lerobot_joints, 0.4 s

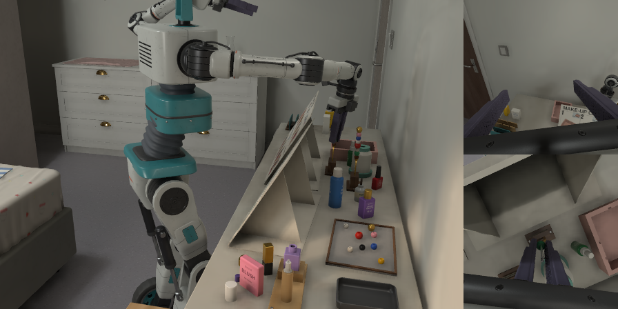R joints 86 26 -95 58 -80 81 -80, 585 -180 133, -6 15 -99, 93 36 0, 16. L joints 25 98 23 133 93 -53 -135, 444 255 570, 89 -35 -29, -32 -94 14, 128. Torso joints 382. Base. Camera -429 -1552 640, 38 87 -33, 92 -40 1
{"right_j1.pos": 86.3, "right_j2.pos": 25.8, "right_j3.pos": -94.7, "right_j4.pos": 57.9, "right_j5.pos": -80.5, "right_j6.pos": 81.4, "right_j7.pos": -80.3, "right_grip.pos": 13, "left_j1.pos": 24.8, "left_j2.pos": 98.0, "left_j3.pos": 22.5, "left_j4.pos": 133.2, "left_j5.pos": 92.8, "left_j6.pos": -53.2, "left_j7.pos": -135.5, "left_grip.pos": 100, "t1.pos": 381.6, "forward.pos": 0.0, "left.pos": 0.0, "turn_left.pos": 0.0}

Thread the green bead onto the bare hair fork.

{"right_j1.pos": 86.5, "right_j2.pos": 25.9, "right_j3.pos": -94.7, "right_j4.pos": 58.0, "right_j5.pos": -80.4, "right_j6.pos": 81.6, "right_j7.pos": -80.2, "right_grip.pos": 26, "left_j1.pos": 24.8, "left_j2.pos": 98.0, "left_j3.pos": 22.5, "left_j4.pos": 133.2, "left_j5.pos": 92.8, "left_j6.pos": -53.2, "left_j7.pos": -135.5, "left_grip.pos": 100, "t1.pos": 381.6, "forward.pos": -0.2, "left.pos": -0.1, "turn_left.pos": 0.0}
